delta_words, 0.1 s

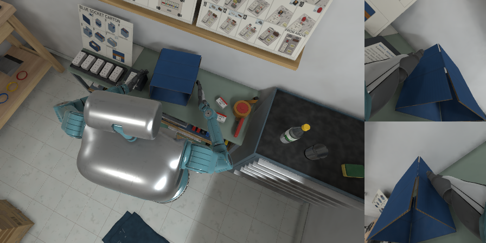R 25 1090 598, -90 7 44, 44 30 85, 30, tips 55 104 75, 27 144 97, 5 153 102. L -224 1089 659, 100 7 -4, -1 -30 -95, 30, tips 55 -104 74, 26 -143 96, 4 -153 102. Base. Camera 2072, -1 94 34, 100 1 0

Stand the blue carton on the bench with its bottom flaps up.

R left 1 close 1t500500500i500500500m500500501 L right 7 down 1 near 2 close 1i500500500
